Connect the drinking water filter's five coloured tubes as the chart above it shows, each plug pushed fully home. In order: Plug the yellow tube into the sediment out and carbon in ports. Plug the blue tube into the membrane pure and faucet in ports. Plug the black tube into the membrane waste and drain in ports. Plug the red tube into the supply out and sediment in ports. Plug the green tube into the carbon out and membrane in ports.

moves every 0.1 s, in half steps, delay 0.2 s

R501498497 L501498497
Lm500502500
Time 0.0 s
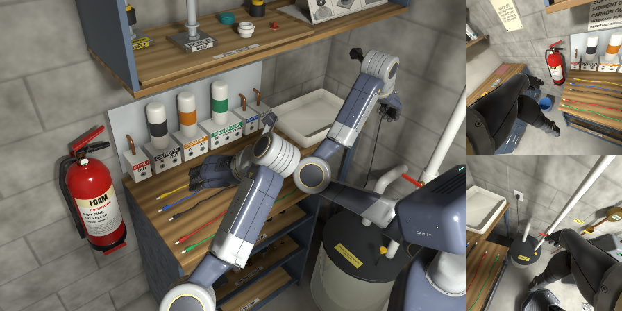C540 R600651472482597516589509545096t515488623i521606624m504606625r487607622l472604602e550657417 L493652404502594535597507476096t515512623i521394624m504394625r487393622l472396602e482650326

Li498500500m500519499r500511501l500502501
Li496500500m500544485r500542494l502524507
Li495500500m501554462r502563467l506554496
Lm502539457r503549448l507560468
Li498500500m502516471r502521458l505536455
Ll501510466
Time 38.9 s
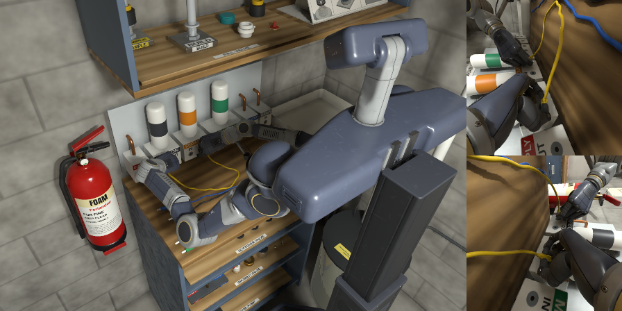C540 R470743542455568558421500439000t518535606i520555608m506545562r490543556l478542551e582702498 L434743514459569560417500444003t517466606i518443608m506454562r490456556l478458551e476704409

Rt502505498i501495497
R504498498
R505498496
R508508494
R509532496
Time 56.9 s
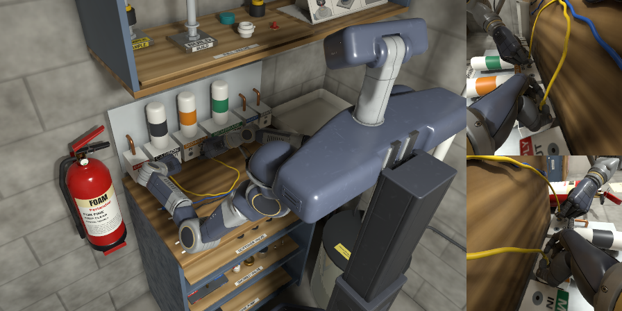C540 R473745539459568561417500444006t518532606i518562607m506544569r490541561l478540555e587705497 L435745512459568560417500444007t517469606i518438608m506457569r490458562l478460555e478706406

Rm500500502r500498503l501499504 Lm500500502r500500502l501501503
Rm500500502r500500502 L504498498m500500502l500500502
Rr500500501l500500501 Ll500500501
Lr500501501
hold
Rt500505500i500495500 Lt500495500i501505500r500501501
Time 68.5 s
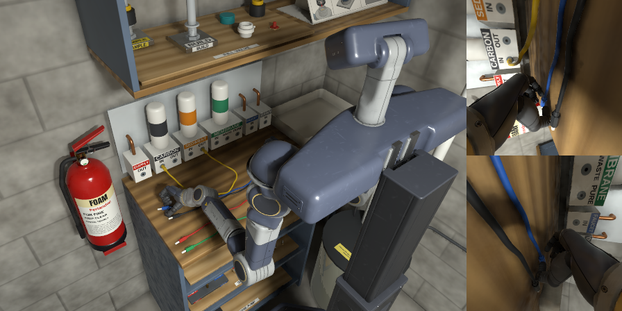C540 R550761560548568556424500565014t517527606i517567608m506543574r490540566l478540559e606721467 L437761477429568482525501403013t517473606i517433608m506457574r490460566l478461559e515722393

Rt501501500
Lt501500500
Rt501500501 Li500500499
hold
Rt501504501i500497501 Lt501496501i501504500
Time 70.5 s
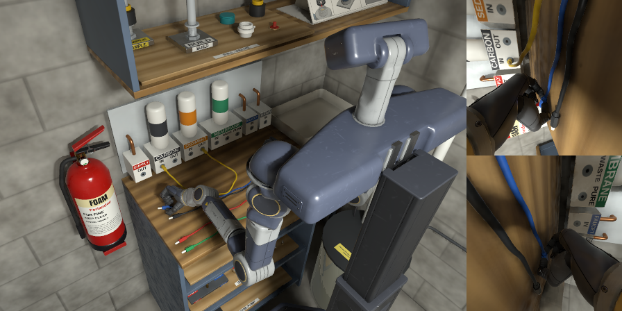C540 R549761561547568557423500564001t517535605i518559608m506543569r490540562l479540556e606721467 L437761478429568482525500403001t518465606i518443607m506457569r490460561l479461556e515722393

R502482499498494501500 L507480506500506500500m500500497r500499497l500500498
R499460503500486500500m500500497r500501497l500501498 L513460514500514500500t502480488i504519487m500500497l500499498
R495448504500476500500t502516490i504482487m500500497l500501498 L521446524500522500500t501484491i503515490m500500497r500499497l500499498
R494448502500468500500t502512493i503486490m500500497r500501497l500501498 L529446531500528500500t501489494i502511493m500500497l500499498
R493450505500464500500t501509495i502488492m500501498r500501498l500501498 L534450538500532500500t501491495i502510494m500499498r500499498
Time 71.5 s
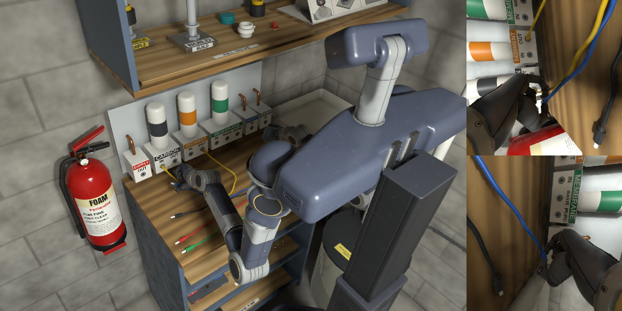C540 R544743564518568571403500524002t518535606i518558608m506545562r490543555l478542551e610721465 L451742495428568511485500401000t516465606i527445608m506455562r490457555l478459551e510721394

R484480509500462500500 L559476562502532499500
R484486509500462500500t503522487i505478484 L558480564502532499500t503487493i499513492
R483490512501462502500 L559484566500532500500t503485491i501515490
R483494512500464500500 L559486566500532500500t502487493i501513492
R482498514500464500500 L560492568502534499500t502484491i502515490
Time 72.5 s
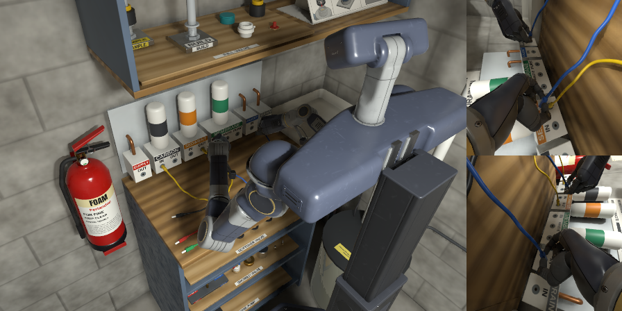C540 R532740572467569565411500455002t518535607i518558609m506545562r490543555l478542550e613713489 L483735533447568551430499429001t517465606i519443608m506455562r490457556l478458551e487710414

R481518517501476502500t501512494i503487492r499501499l500501499 L530508548502520499500t503478486
R484514513501488502500t500510495i502488493 L520506535502510499500
R492508506 L512502517
Rm500500501r500500501l501499501 Lt502479487i504520485
Lt501483490i503517488m500500499l500499499
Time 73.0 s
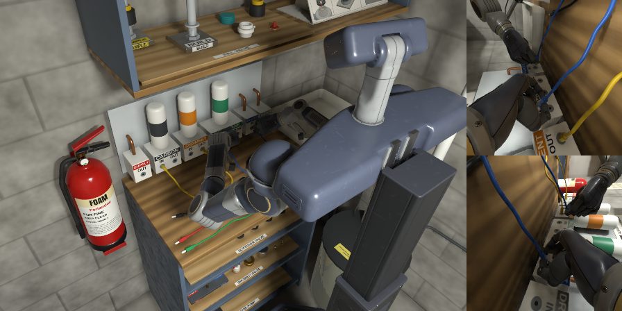C540 R527745576455568558421500439002t518534607i518558609m506545561r490544554l478543550e609707500 L491737546457568559419500441001t517465606i519443608m506455562r490457556l478458551e483702425

Lt500488494i502513492r500499499
Lt501490495i502512493
Li501511493l501500500
L499500498m500500501
hold
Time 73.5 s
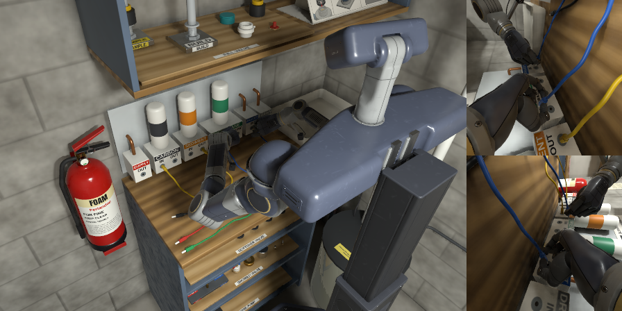C540 R527745576455568558421500439002t518534607i518558609m506545562r490543556l478542551e609707499 L491737546457568559419500441001t515465606i522443609m507455561r490456555l478457550e483702425

Li497509494r500500501l500501501
hold
hold
Li502512493
hold
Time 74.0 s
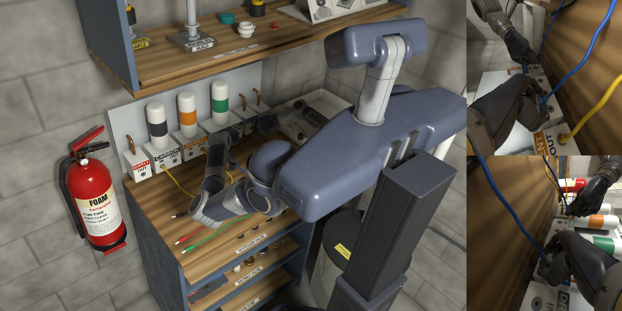C540 R527745576455568558421500439002t518534607i518558609m506545562r490543556l478542551e609707499 L490737546457568559419500441001t515465606i518443608m506455562r490456556l478458551e483702425

R497496497t500509496i502490494
R495494498t500508496i502491494
R494494502t500507496
R495498504i502492495
R493498505
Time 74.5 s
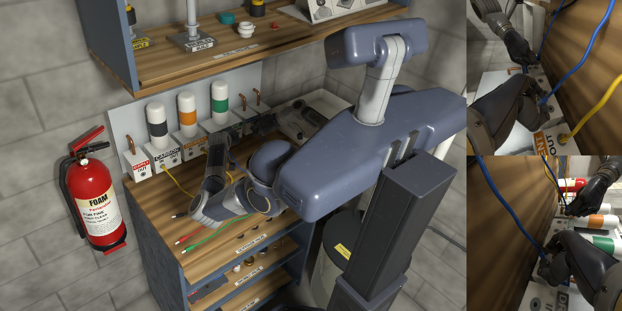C540 R526744577455568558421500439002t518534607i518558608m506545562r490543556l478542551e608706500 L490737546457568559419500441001t515465606i518443608m506455562r490456556l478458551e483702425

R492498506t500507497
R494494507t500506497
R493488505t500507497
R492488506t500508496i501492495
R492494508t500510495i501491494
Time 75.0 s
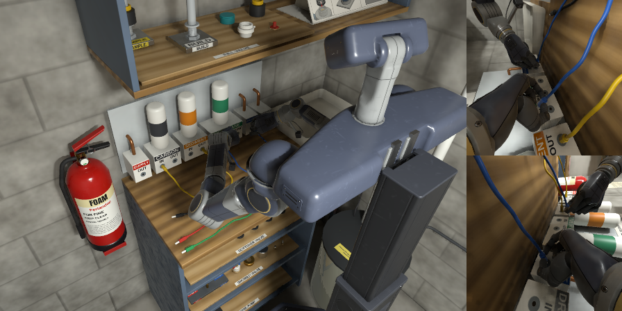C540 R524743579455568558421500439003t518534607i519557608m506545562r490543556l478542551e606704502 L491737546457568559419500441001t515465606i518443608m506455562r490456556l478458551e483702425

R493496505t500511495i501490494 Lt501490495i503513492
Rt501513494i502489494
Rt501514492i503488493
hold
R497498499t501513493i503489494
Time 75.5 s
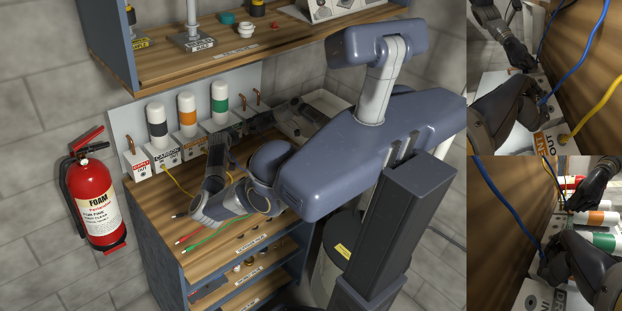C540 R524743580455568558421500439002t518534607i518557607m506545562r490543556l478542551e605703503 L491737546457568559419500441001t514465606i518443608m506455562r490456556l478458551e483702425

R499498498t500506497i501495497
R500500496t500499500i499500499
R507504486t500498500i495502499e512504497
R516508476t501496501i498503500
R515508478 L500498496
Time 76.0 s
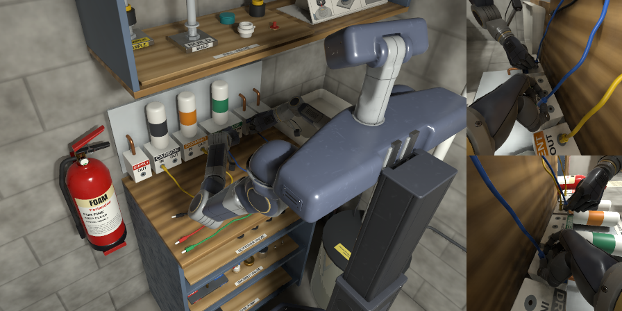C540 R524744579455568558421500439004t517532606i519558607m506545562r490543556l478542551e607704503 L490737546457568559419500441001t514465606i518443608m506455562r490456556l478458551e483702425

hold
Rt500501500i500502500m500499503r500498502l500499502
R501498497m500499506r500499504l500499503 Lt500490496
Rt500501499r500498507l501498506
Rm500500506l500500504
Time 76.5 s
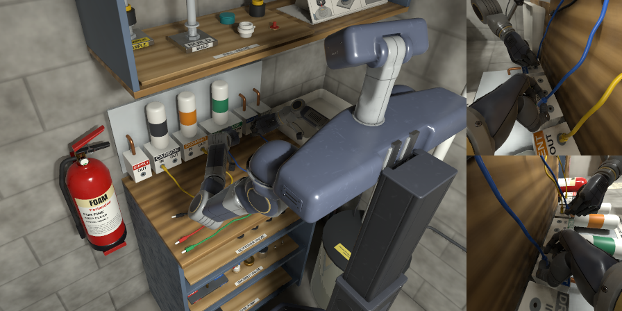C540 R526744577455568558421500439007t518531607i518561607m506544565r490542558l478541552e608706501 L490737546457568559419500441001t514465606i518443608m506455562r490456556l478458551e483702425

Rm500500505r500500503l500500502
Rm500499504r500500502l500500502
Rm500499503r500499503
Rm500500502
Rl501500501
Rt499505500i500496500l501499502
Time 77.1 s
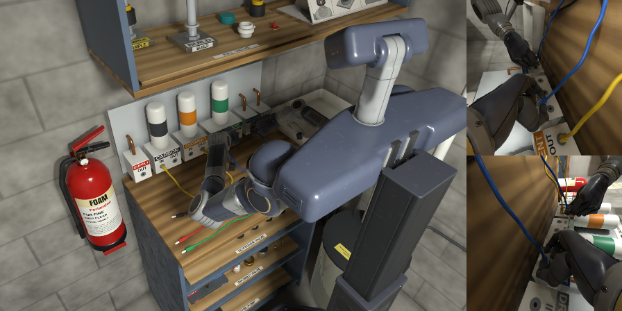C540 R526745577455568558421500439006t518531606i518562607m506543574r490540566l478540558e609706501 L490737546457568559419500441001t513465606i518443608m506455562r490456556l478458551e483702425

R503498497
Rt500504500i500495500
Rt500497500i500495500
R501498497t501503497i501495497m500500499r500500499l500500499
Rt502512493i502489493m500500497r500500497l500500498
Rt503519489i504484488m500500497l501500497
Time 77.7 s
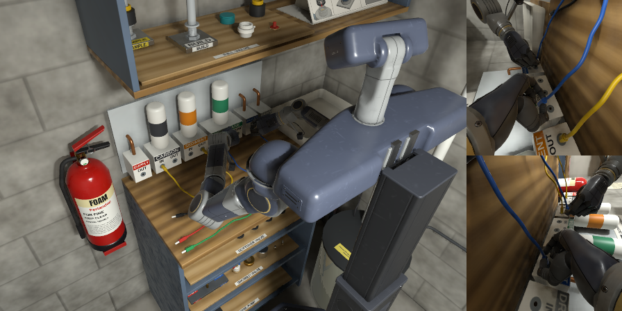C540 R526744577455568558421500439002t517533606i518557608m506544574r490540566l479539560e609706501 L490737546457568559419500441001t513465606i518443608m506455562r490456556l478458551e483702425

Rm500500497r500500497
R500498500t502520488i504481487m500500497r500500497l501501497
R496498502m500500497r500500497
R493496505m500500497r500500497l500500498
R490496511t502520488m500500497r500500497l500500498
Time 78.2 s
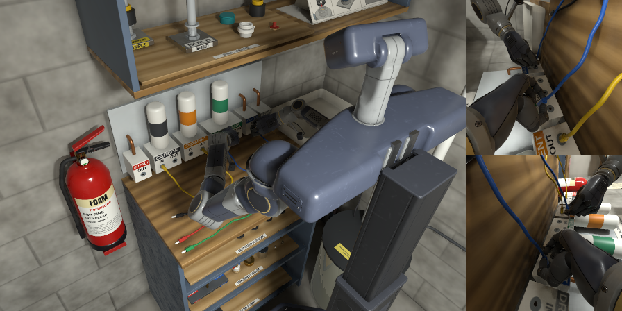C540 R526744577455568558421500439002t518534606i519557608m506544569r490540561l479539556e609706501 L490737546457568559419500441001t513465606i518443608m506455562r490456556l478458551e483702425

R486496517
R484496522m500500497r500501498l500501498
R484496522
R485496522
R487496521i503482489m500501498r500501499l500501499
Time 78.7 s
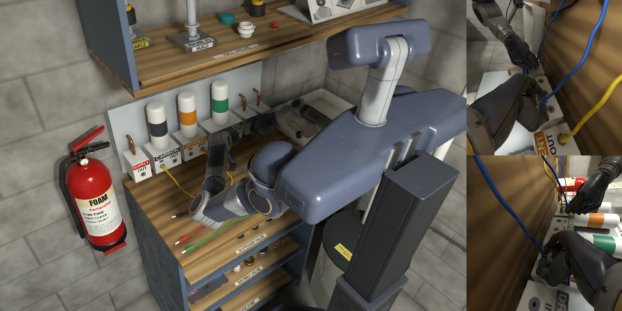C540 R525744578455569557421500439002t521534606i519557607m506544565r490540558l479540553e606703504 L491737545457568559419500441001t513465606i519443608m506455562r490456556l478458551e483702425

hold
R495496509
R502498499r499501499l500501499
R506498493
R506498493
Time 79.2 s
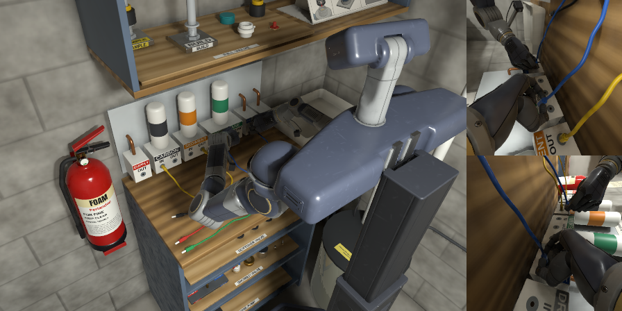C540 R524744580455568558421500439002t521534606i519557608m506545562r490541557l478541551e606703504 L490737546457568559419500441001t513465606i519443608m506455562r490456556l478458551e483702425

Ri504481487r500501500
hold
hold
R499496498t501513493i503487492
R500492500t501502499i501497499
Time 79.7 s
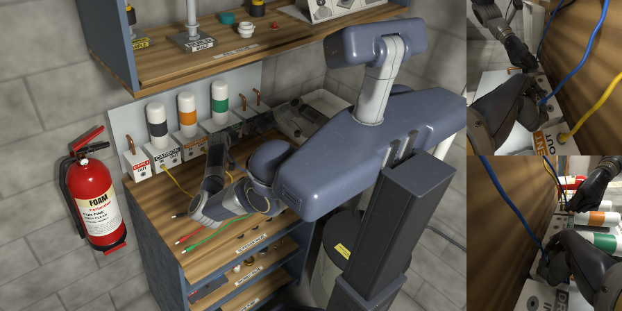C540 R524744580455568558421500439002t519535607i518558609m506545562r490543556l478542551e606704503 L490737546457568559419500441001t513465606i519443608m506455562r490456556l478458551e483702425

R508478492t501499500i500501500 L506494493
R519462483t500497501i500503500 L511492491500502500500
R538448477t500496501i500504499 L525490493
R554446479500502500500t499493500i499508500m500499504r500498503l500498503 L539488499
R567458495t498495499i499506499m500499506r500497504l500499503 L556490513
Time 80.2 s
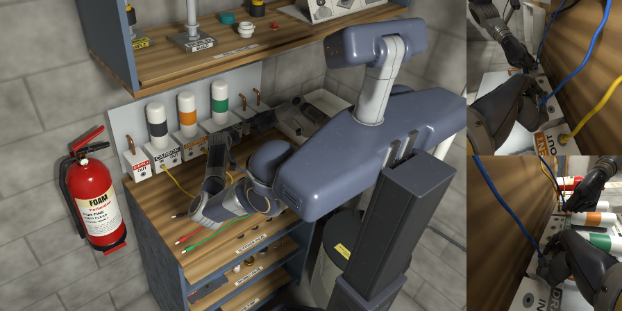C540 R528737577455568558421500439006t520532607i518561609m506545562r490543556l478542551e611706501 L493736545458568559419500442001t513465606i519443608m506455562r490456556l478458551e483703424

R577476512m500500507r500499506l501498506 L565498531500502500500
R577498532m500500506r500500504l501500503 L564510548
R567516545500502500500m500500505r500500502l500500503 L558518558500502500500
R546522546m500500504r500500502l500500502e509476527 L540526557t503488495i503515490
R526522539500502500500r500500502 L521532548t503486493i503517488
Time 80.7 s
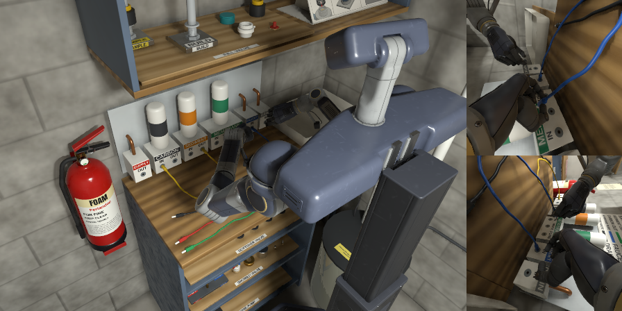C540 R546732581456568559420500440013t518527606i517567608m506544571r490541562l478540556e618705500 L508737553458569560418500443001t512465606i519443608m506455562r490456556l478458551e490699436

R510518528m500500501r500500502 L503530533502502499500t504484492i504518487
R497510514r500500502l500500501 L493522520t505482490i504519485
R496502506 L492510508t506480489i504521483
Lt505484492i504518486
Rl501499501 L500498496501500502500t504488495i503515490m500500499r500500499l500499499
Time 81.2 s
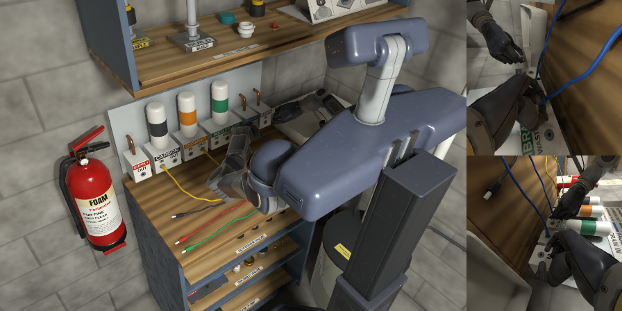C540 R551737590457568559419499441013t518527606i517567608m506544574r490540566l478540559e617701505 L511745565459569560417500444001t512465605i519444608m506455562r490456556l478458551e496694445

Lt503491497i502512492
R500498496 Ll501500500
Lt503491496
Li499510493m500500501
L499496494
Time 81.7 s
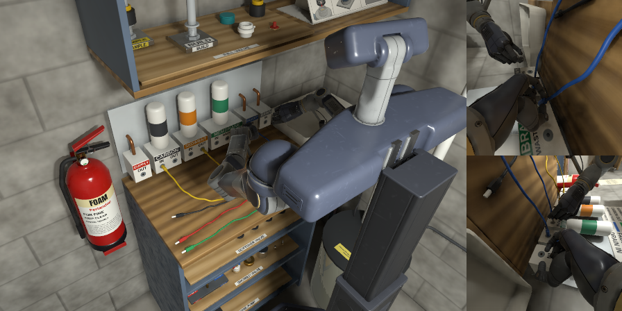C540 R551737590457568559419500441013t518527606i517567608m506544574r490540566l479539560e617701505 L511745565459568560417500444000t512465606i522444608m507455562r490457555l478458550e496694445

R499496494
Lt504491496i502512492
hold
hold
hold
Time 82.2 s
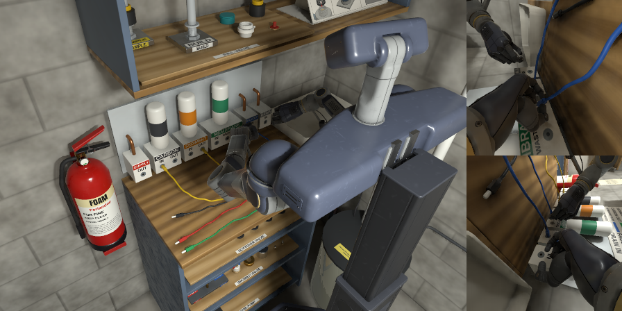C540 R551737590457568559419500441013t518527606i517567608m506544574r490540566l479539560e617701505 L511745564459568560417500444001t512465606i518444608m506455562r490457555l478458550e496694445

hold
hold
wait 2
L496508491
L490518487t503492497i502511493r500500501
L487514495i502510494
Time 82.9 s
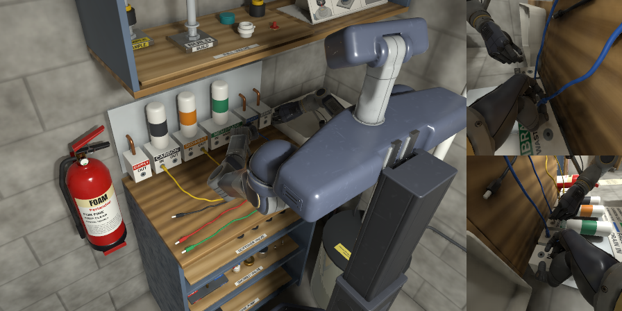C540 R551737590457568559419500441013t518527606i517567608m506544574r490540566l479539560e617701505 L510746564459568560417500444001t512465606i519444608m506455562r490457555l478458550e496694445

L490502502t503493497i502509494
L493496505
L495496504t503493497i502508495
L495496504
L495496504t503494497
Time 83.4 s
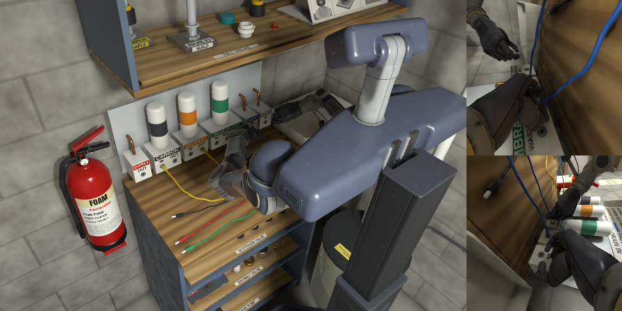C540 R551737590457568559419500441013t518527606i517567608m506544574r490540566l479539560e617701505 L508747565459568560417500444001t513466606i519444608m506455562r490457556l478458551e497693446

L499494503i501507496
L504490500
L504486500
L503484503t501493497
R499498498 L503484503t501492497i500509495
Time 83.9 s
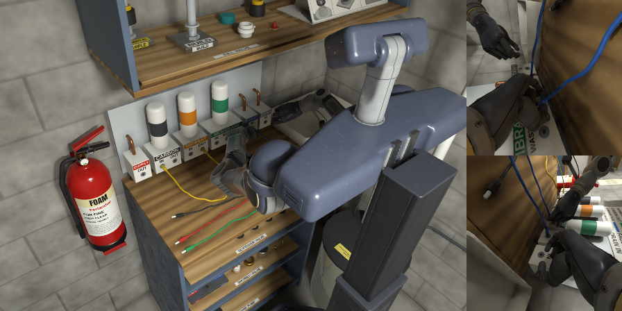C540 R551737590457568559419500441013t518527606i517567608m506544574r490540566l479539560e617701505 L508746567459568560417500444002t515466606i520444608m506455562r490457556l478458551e498692448

L502484504t501490496i501510494
L499486507t501489495i502512493
L496488506t500487493i502513491
Lt500486492i502513491
L498490501t500486493
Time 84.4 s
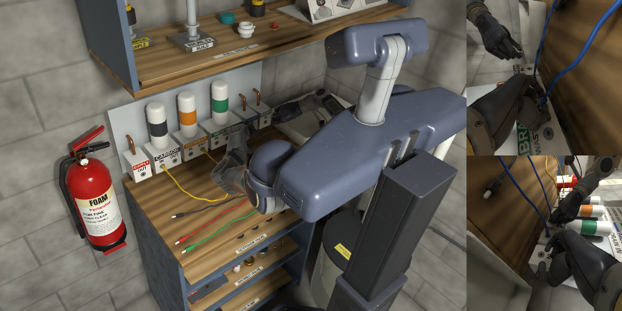C540 R551737590457568559419500441013t518527606i517567608m506544574r490540566l479539560e617701505 L509745568459569560417499444002t516466607i519444608m506455562r490457556l478458551e499690449

hold
Li503514491
Lt500489495i502511494
L501490497t500496498i501504498
L504492494t500501500i500499500
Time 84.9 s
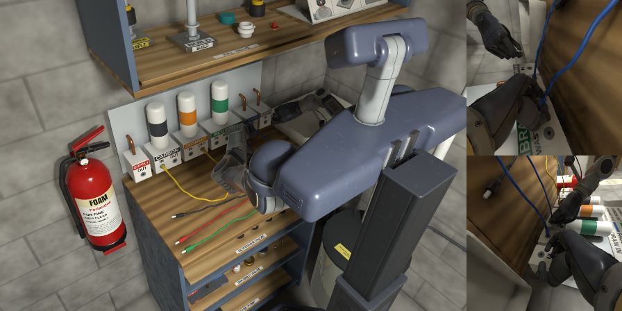C540 R551737590457568559419500441013t518527606i517567608m506544574r490540566l479539560e617701505 L508745568459569560417500444002t516466607i518444608m506455562r490457556l478458551e499690449

L511492484t500502500i500498500
L514496477t500504501i500497499
L510498478t500503499i500497499
hold
Lt501499499i500497500m500501504r500502503l500501503
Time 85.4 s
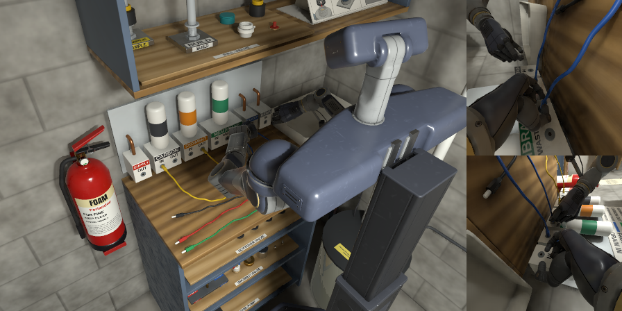C540 R551737590457568559419500441013t518527606i517567608m506544574r490540566l479539560e617701505 L511744565459568561417500444008t516470607i518440608m506455562r490457556l478458551e496693446

Lt501498500i499498500m500502507r500501503
Lt501498500m500502507r500502506l501502505
Lt501499500m500500506r500501504l500500503
Lm500499505r500500504l500500503
Lm500500502r500500502l500500502
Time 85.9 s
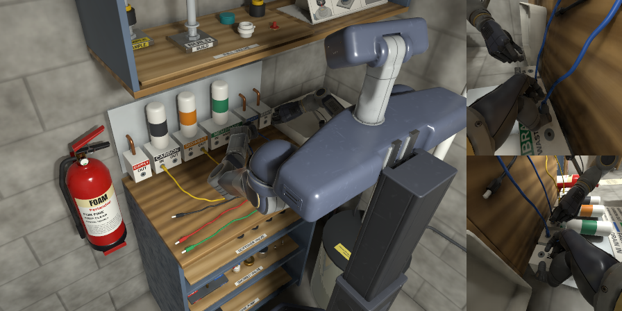C540 R551737590457568559419500441013t518527606i517567608m506544574r490540566l479539560e617701505 L511744565459568560417500444007t517469606i518437608m507457571r490459562l478460556e496693446

L500498496m500500502r500500502
Lt500497500i500503500r500501503l501501503
L500498496t500495500i500505500r500501502
L499498494
Lt500502500i500505500
L499498494t500502499i500501499
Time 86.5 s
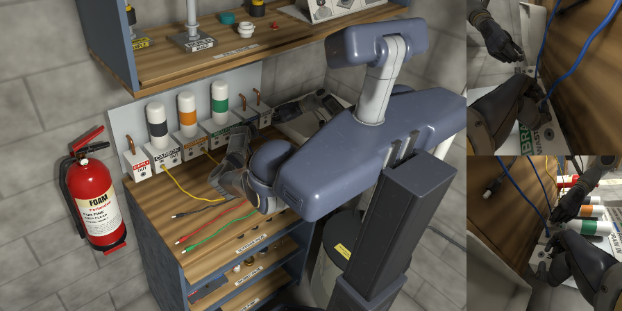C540 R551737590457568559419500441013t518527606i517567608m506544574r490540566l479539560e617701505 L510744565459568560417500444002t517466607i518441608m507457574r490460566l479461560e496693446

Lt501495496i501506496m500500499r500500499l500500499
Lt502485493i503513492m500500497r500500497l500500497
L500498496t503480489i504518488
Lm500500497r500500497l501500497
L497498499i504519487m500500497r500500497
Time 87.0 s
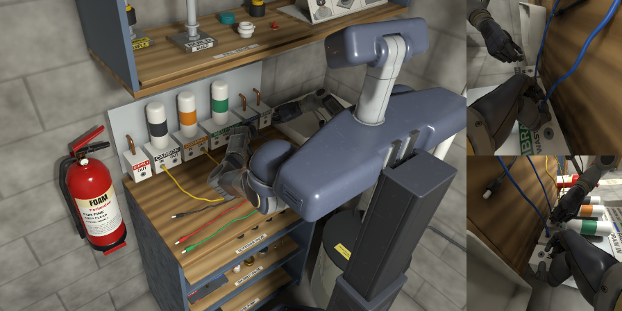C540 R551737590457568559419500441013t518527606i517567608m506544574r490540566l479539560e617701505 L510744565459568560417500444002t517466606i518443608m507457572r490460564l479461557e496693446

L495498504t502480488m500500497r500500497l501499498
L492498508t502480488m500500497r500500497l500500498
L487496514
L484496518m500500497r500499497l500500498
L483496521
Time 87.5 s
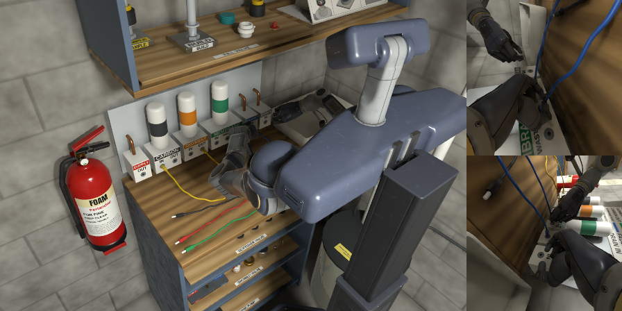C540 R551737589457568559419500441013t518527606i517567608m506544574r490540566l479539560e617701505 L510744565459568560417500444002t518466606i519443608m507456567r490460560l479460554e497691448

L482496519m500500497l500499498
L481496517i503518489m500499498r499499499
hold
hold
L491494499m500499499r500499499l500499499
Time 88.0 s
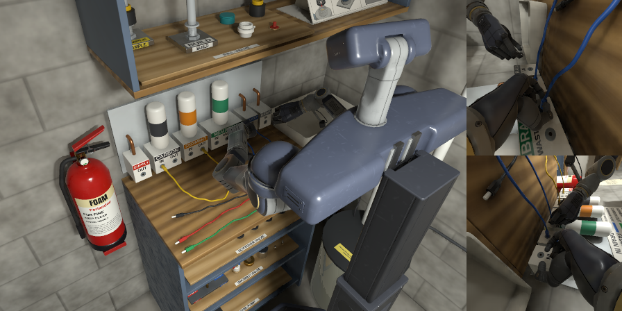C540 R551737589457568559419500441013t518527606i517567608m506544574r490540566l479539560e617701506 L509744569459569560417500444002t521466605i519444607m507456564r490459557l478459552e500689451

L497494493e481502491
L499496492e484500494
hold
hold
Li504519487r500499500
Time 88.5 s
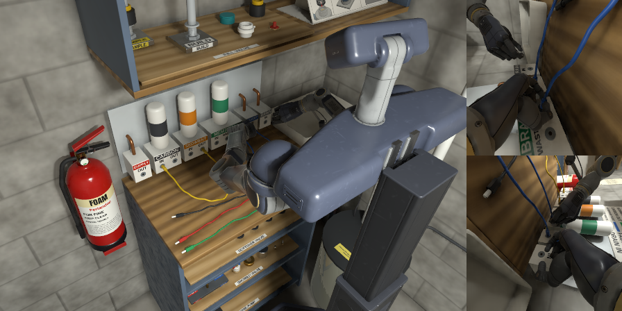C540 R551737590457568559419500441013t518527606i517567608m506544574r490540566l479539560e617701505 L509744568459568560417500444002t521465606i519443608m507455562r490458556l478458551e497690449

hold
hold
L499496494t500489494i502512493
L501496493t500499500i500501500
L505498487t500501500i500499500
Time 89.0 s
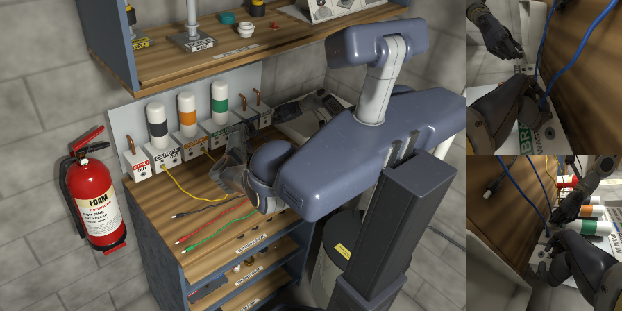C540 R551737590457568559419500441013t518527606i517567608m506544574r490540566l479539560e617701505 L509744568459568560417500444002t520465606i518443608m507455562r490457556l478458551e497690449

L510498483t500503500i500497500
L511500484t501504500i500497499
Lt500502500i500496499m500500501r500501501l500500501
Lt499500500m500501505r500502504l500501504
Lt498499500i500499500m500502507r500501504l500501503
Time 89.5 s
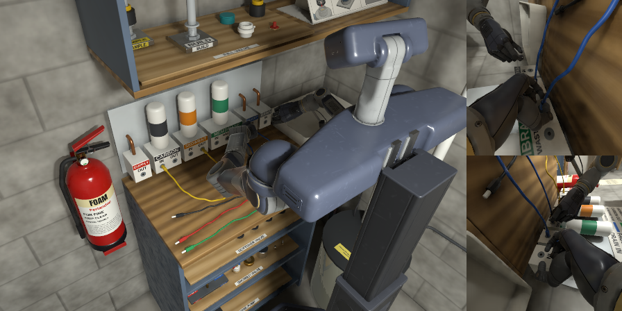C540 R551737590457568559419500441013t518527606i517567608m506544574r490540566l479539560e617701505 L510744566459568560417500444007t520469606i518439608m507455562r490457556l478458551e495692447

Lm500502508r500501503l501502505
Lm500500506r500502504l500500503
Lt499500500r500502504l500500503
Lt499499500i500502500m500500503r500500505l501501503
L500496496t499495500i500505500
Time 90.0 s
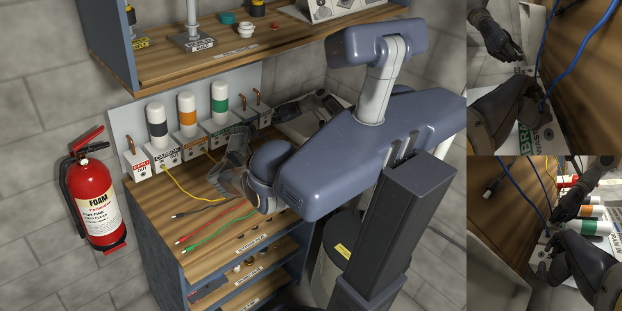C540 R551737590457568559419500441013t518527606i517567608m506544574r490540566l479539560e617701505 L510744566459568560417500444007t518468606i518437608m507457572r490460562l478460557e495692447

L499494494i501505500
Lt500499500i501505500
Lt500503500
Lt501496496i501506496m500500499r500500499
Lt502486492i502513491m500500497r500500497l500500498
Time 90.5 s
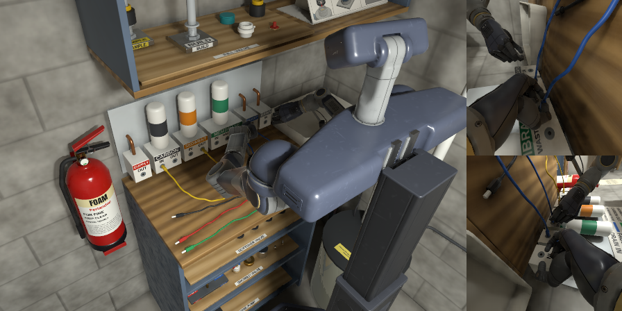C540 R551737590457568559419500441013t518527606i517567608m506544574r490540566l479539560e617701505 L510744566459568560417500444002t517466607i519442609m507457575r490460566l479461559e495692447

Lt503478486i504519485
Lm500500497r500500497l501500497
L501498497t502477486i503521484m500500497r500500497
L496496502m500500497r500500497l501499497
L492494508t503477485m500500497r500500497
